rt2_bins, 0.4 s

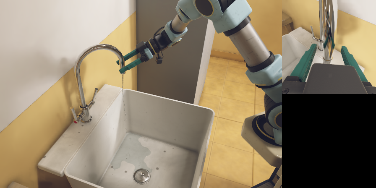R 519 -635 548, 87 -15 -46, -18 -98 0, 58. Camera 793 197 1099, -31 -71 -63, -91 41 0

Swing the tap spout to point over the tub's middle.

0 128 140 128 129 128 128 174
